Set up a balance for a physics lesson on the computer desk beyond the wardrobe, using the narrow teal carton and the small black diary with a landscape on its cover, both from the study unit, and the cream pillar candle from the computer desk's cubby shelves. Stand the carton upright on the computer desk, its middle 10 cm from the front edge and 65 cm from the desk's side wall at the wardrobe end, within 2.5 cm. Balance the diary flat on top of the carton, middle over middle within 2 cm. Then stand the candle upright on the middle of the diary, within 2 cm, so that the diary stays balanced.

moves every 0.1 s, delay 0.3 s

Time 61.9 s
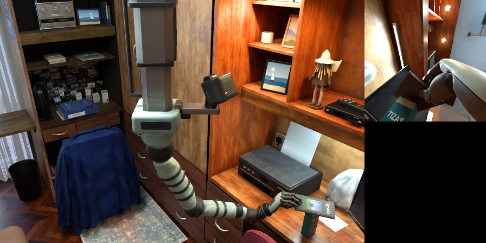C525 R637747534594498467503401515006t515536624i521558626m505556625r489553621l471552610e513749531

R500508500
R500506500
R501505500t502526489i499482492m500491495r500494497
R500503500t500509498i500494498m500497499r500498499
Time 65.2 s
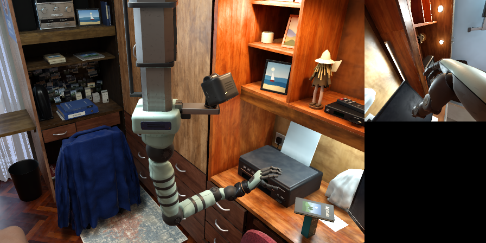C525 R613724553598508481509401505085t515497625i525597626m505596626r485597622l462595607e488756526

R490466535510486506500
R490466535510486507500
R490466535509486507500
R490466536510486506500
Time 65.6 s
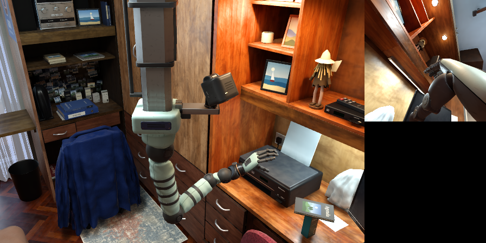C525 R608709570598519505519402493096t515488623i526605625m505606626r484606622l460602603e489756529

R490467535510486506500
R490467536510486506500
R490467536509486507500
R490466536509486507500
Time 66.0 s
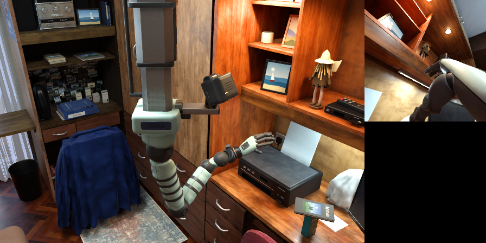C525 R604694587592526529531407484096t515487623i526605625m505606626r484606622l460602603e495754537

R491467535510486506500
R491467535510486506500
R491467536510486507500
R491468536510486507500
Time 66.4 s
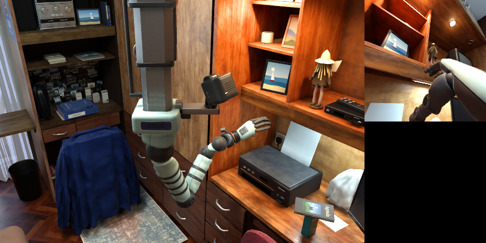C525 R599679604581529552545413478096t515488623i526605625m505606626r484606622l460602603e503749549

R492470534509487506500
R492471532508488506500
R493476527507489505500
R495481521506491503500
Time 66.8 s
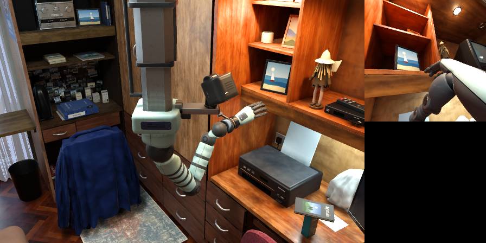C525 R595664621564527572558422476096t515488623i526605625m505606626r484606622l460602603e511740561

R497488513504495502500
R498493508502497502500
R498497504501498501500
R500499500
